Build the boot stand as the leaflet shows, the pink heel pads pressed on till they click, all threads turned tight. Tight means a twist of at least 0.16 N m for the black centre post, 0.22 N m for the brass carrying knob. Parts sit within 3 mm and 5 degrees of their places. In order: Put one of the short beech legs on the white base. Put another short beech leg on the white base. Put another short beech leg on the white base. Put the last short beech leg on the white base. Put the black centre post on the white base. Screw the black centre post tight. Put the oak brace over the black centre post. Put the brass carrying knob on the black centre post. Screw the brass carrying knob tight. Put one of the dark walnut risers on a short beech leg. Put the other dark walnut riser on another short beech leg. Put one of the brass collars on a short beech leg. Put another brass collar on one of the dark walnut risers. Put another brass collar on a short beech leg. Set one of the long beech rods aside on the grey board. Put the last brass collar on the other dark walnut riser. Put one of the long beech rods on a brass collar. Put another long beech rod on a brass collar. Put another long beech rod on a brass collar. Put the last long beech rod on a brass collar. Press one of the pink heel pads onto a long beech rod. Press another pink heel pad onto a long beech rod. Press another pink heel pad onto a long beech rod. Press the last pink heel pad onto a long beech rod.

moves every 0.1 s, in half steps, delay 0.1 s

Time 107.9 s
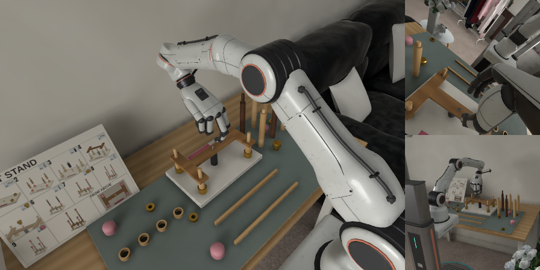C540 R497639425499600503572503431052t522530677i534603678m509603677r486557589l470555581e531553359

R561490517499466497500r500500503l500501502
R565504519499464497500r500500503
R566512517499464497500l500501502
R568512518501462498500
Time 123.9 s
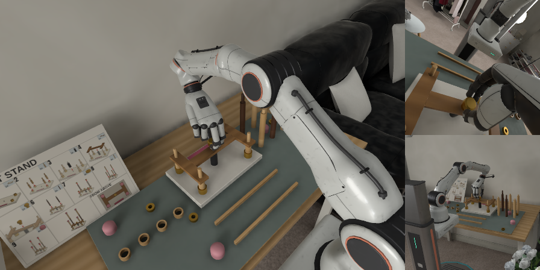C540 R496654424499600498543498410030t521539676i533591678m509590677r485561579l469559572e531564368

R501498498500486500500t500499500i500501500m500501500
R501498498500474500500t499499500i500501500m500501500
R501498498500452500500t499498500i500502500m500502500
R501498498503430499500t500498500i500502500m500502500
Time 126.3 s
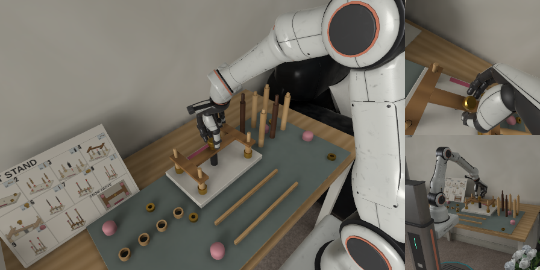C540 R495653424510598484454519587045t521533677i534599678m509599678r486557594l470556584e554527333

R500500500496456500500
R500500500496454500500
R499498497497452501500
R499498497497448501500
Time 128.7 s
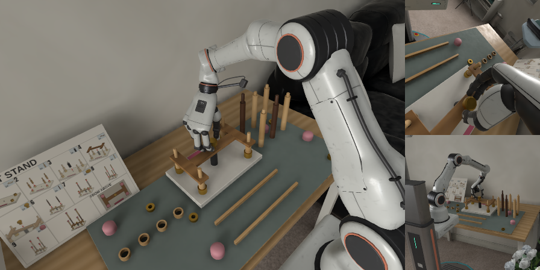C540 R495654424511597520449523417035t522538677i534594678m509594678r486557594l470556584e544543357

R501498498500504500500i500496500m500496500
Rt500503499i500499500m500499500
R501498498500508500500t501510498i499498499m500498499r500501497l500500498
R500498500500526500500t501515497i499495499m500495498r500500496l501500496
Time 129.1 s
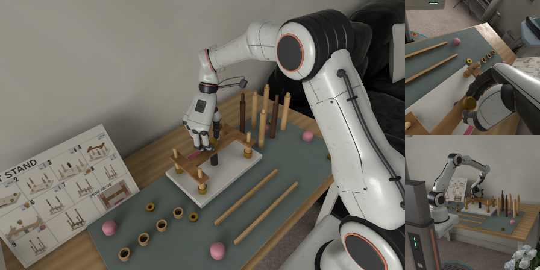C540 R495654424512597519447523419034t521537676i534592678m509593678r486557594l470556584e545543357

R500498500502546501500t501515497i499494498m500494497r500500496
R500498500502570501500i499493498m500493497r500500496l501501496
R499498502501590503500t501514497r500500496l501501496
R499498502501594503500t502514497m500493498r500501496
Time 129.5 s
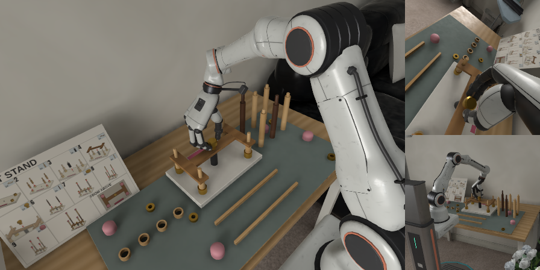C540 R495654424519597512418523448031t521540676i534592678m509592677r486557588l470556579e547540354

R501498503502594501500r500501496l500501497
R501498503504588502500r500501496l500501497
R502498501504578502500
R504498502504572502500r499501497l500501497
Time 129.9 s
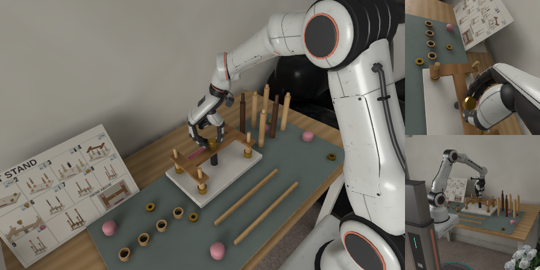C540 R495654424522597495405523520031t521540676i534592678m509592677r486558583l470558575e552533345

R504498502504566502500
R503498499503558499500t503514497r499502498
R503498499503556499500
R503498499503554499500
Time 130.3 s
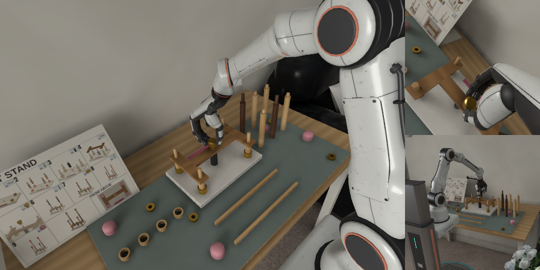C540 R495654425517598486424522561031t521540676i534592678m509592678r486560580l469559573e554529339

R503498499503552499500r500502499l500501499
R503498499501550498500
R503498499501550498500
R503498499501550498500
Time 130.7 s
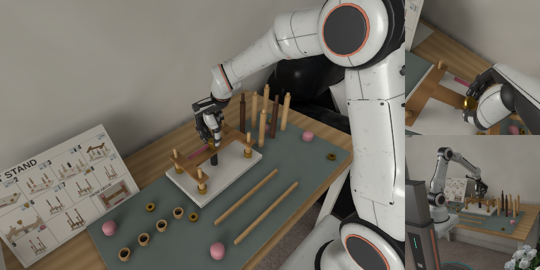C540 R495654425510597480450522584031t521540676i534592678m509592678r486561580l469560572e553528336

R504498497501552498500
R504498497501554498500
R504498497502552496500
R504498497502556496500
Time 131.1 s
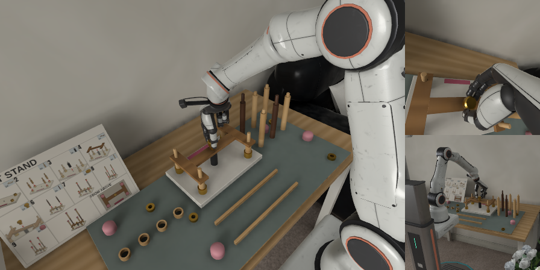C540 R495654425501597477487523597031t521540676i534593678m509592678r486561580l469560572e552528334

R504498497501568498500
R505498496499578497500
R505498496499588497500
R505500496499598497500
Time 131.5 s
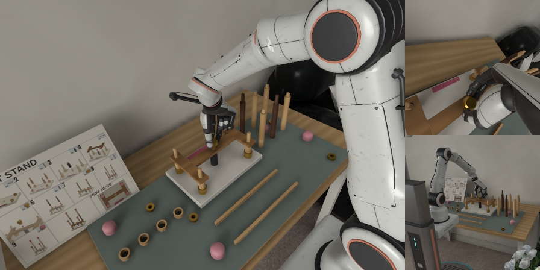C540 R495654424487597481547523585031t522540676i534593678m509593678r486561580l469560572e547530336

R506500494499602497500
R504498493498602499500
R503498495496604498500
R501500494496604498500
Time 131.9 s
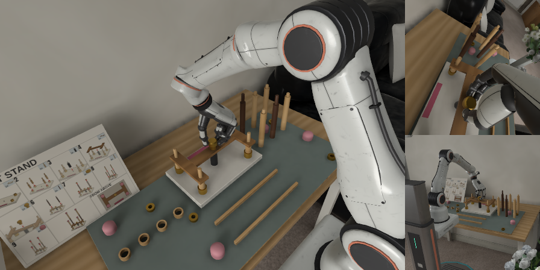C540 R495654424477597495594523526031t522540677i534593678m509592678r486561580l469560572e539536343

R501500494498602499500
R501500494497604501500
R499500493497604501500
R498498495497604501500
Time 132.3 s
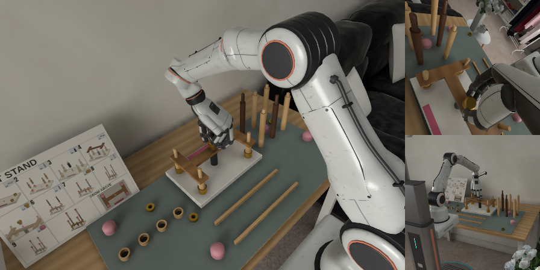C540 R495654424480597513584523452031t522540677i534593678m509592678r486561580l469560572e535543351

R498498495496604503500
R497500496498604504500
R497500496498586504500
R499498497498560504500t500514496i499492498
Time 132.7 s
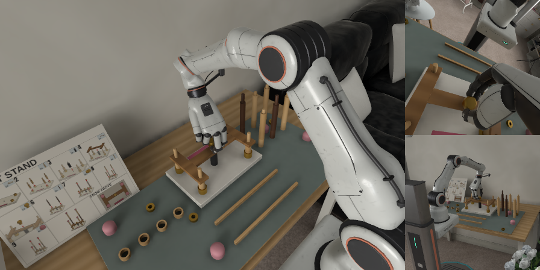C540 R495654424494597522529523407031t522540677i534593678m509592678r486561580l469560572e537547357

R499498497499534502500
hold
hold
Rt501513497i499493499
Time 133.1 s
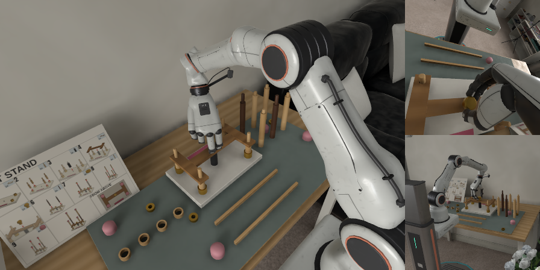C540 R495654424497597523514523404031t521540676i534592678m509592678r486561580l469560572e538547358

R501498498499498502500t501506499i499497499m500497499
R501498498499494502500t499500500i500501500m500501500
R501498498500486500500t500499500
R503498499500474500500t500499500i500502500m500502500
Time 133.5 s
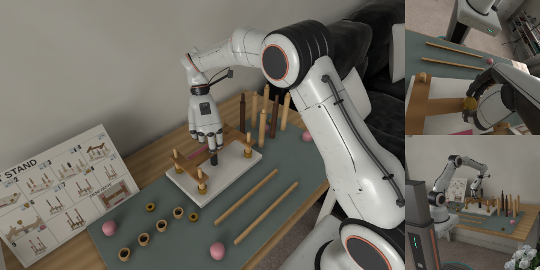C540 R495654424495597522520523405034t521538677i534594678m509593678r486561580l469560572e538547358

R503500499502452501500t500498500i500502500m500502500
R504500500502430501500t500497500i500503500m500504500
R506498501501410498500t500496500i500503500m500504500
R505498503501398498500i500503500r500498503l501498503
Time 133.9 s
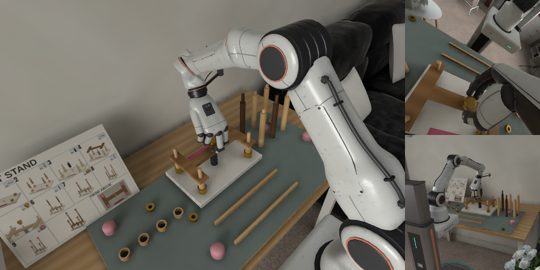C540 R495654424484597517563524426041t521535677i534597678m509597678r486561580l469560572e536546355

R505498503501392498500m500502500r500496505l500499505
R504498505502392496500r500497509l501497508
R503498504502390496500r500499508l500499505
R500498504503390499500r500500506l500500504
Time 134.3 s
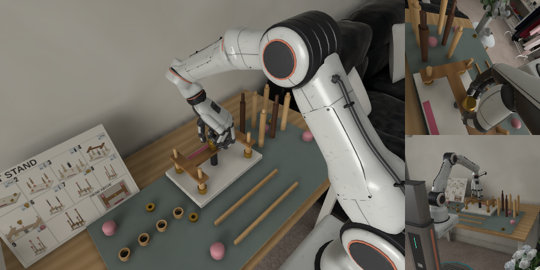C540 R495654424476597500597524498044t521534677i534599678m509599678r486557589l469557579e537539347

R500496504503392499500l500500502
R501496503503392499500r500500503l501500502
R499496502503392499500l501500502
R498498504503394499500l501500502
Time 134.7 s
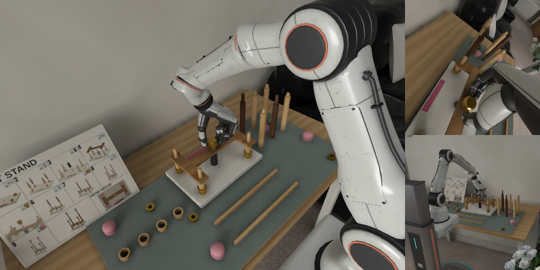C540 R495654424484597482566523571044t521534677i534599678m509599678r486558593l469557582e544532338

R496498503502402501500l500499502
R497496501503410504500r500499501
R500494500503422504500l500499501
R500496500504434502500l501499501
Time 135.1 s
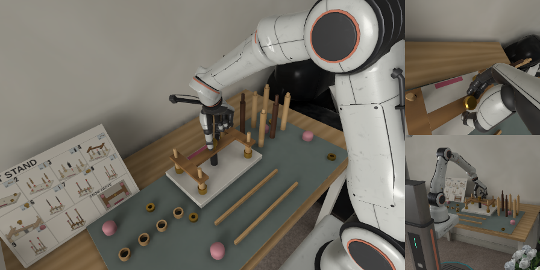C540 R495654424499597477505523597044t521534677i534599678m509599678r486557594l469556584e550529335

R500498500504444502500
R500498500501446503500
R500496500501448503500
R498496499501450503500
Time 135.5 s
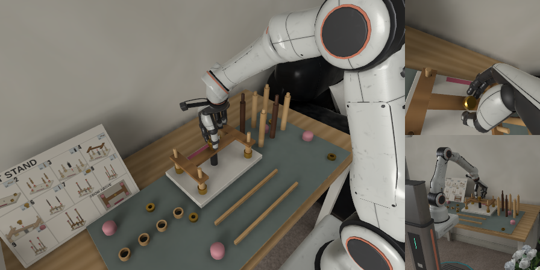C540 R495654424508597479469522592044t521534677i534599678m509599678r486557594l470555585e552528335

R499498497499450502500
R501498498498450504500
R501498498498450504500
R499498497501448503500
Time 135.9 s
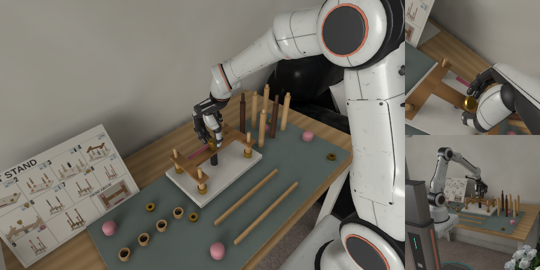C540 R495654424516597485432522570044t521534677i534599678m509599678r486557594l470555585e553529337

R499500497499446502500
R501498498499446502500
R501498498498444504500
R502498496499434502500
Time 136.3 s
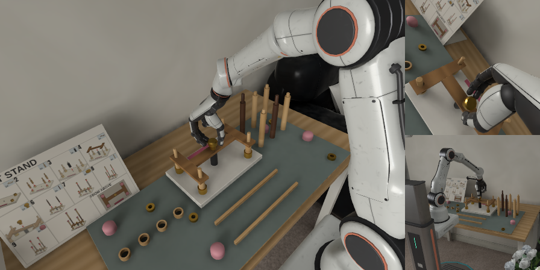C540 R495654424521597493409522535044t521534677i534599678m509599678r486557594l470555585e553531342

R500500496497428501500
R500500496497424501500
R502500496497416501500
R505498496497408501500
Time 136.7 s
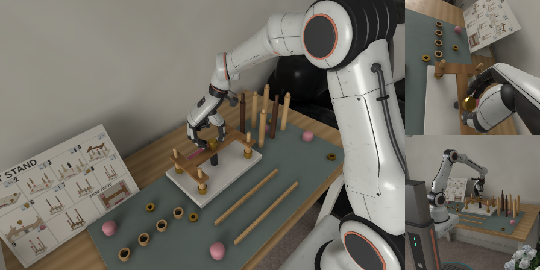C540 R495654424521597507405522477044t521534677i534599678m509599678r486557594l470555585e551536349

R505500496498404499500
R505500496498402499500
R502500496496422498500
R501500498496448498500
